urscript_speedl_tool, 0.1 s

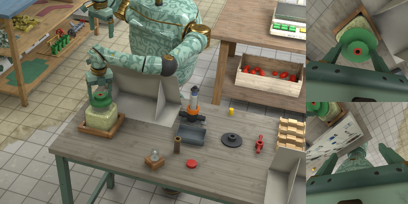R -215 836 1692, 0 100 0, -78 0 62, 110. L -207 1035 1462, -1 100 1, 93 1 37, 78. Base. Camera 2009, 2 59 81, 100 -3 0

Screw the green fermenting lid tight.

speedl(in_tool([0.000, 0.000, 0.000, 0.00, 0.00, 0.00]), a=5) # right
rq_move(0) # right
speedl(in_tool([0.003, 0.008, 0.000, 0.02, -0.01, -1.75]), a=5) # left
rq_move(75) # left
set_base([0.000, 0.000, 0.00])
